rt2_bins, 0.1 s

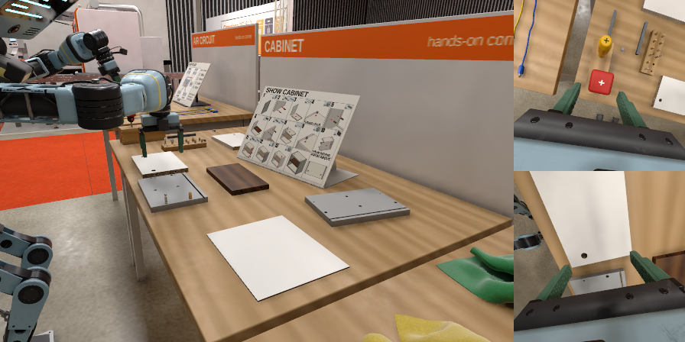R 557 -165 838, 1 1 -100, 100 -2 1, 106. L 513 320 996, 35 2 -94, 5 -100 0, 66. Base. Camera 322 -1230 1139, 46 83 -33, 88 -48 1

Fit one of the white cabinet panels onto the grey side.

0 128 128 128 128 128 128 8 128 128 128 128 128 128 102 128 128 128
